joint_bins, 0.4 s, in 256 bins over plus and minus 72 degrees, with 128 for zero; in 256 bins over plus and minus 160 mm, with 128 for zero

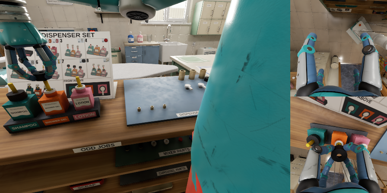R joints 73 38 -58 74 78 -97 -145, 547 -187 165, 0 0 -100, -97 -22 0, 34, tips 0 -23 123, 25 0 123, 0 24 123, -23 0 122. L joints 80 67 -51 103 -78 108 -34, 436 285 323, 0 0 -100, 0 -100 0, 126, tips 0 73 123, 73 0 123, 0 -73 123, -73 0 123. Torso joints 543. Base. Head -58 31. Camera 124 -76 280, 45 -73 -52, -85 -53 0

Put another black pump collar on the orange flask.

127 128 127 128 127 129 128 38 128 128 128 128 128 128 128 128 128 128 128 128 128 128 128 128 128 128 128 255 128 128 128 128 128 128 128 128 128 128 128 128 128 128 128 128 128 128
